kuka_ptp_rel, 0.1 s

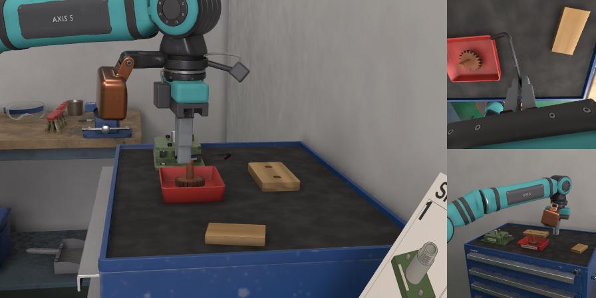R joints 38 16 69 3 98 140, 657 -447 1064, -1 7 -100, 4 -100 -7, 4. Camera 493 -1310 1277, 25 94 -23, 97 -25 1

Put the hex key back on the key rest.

PTP_REL {A1 1.62, A2 1.41, A3 -1.05, A4 3.00, A5 0.73, A6 2.50}
GRIP(0.0)
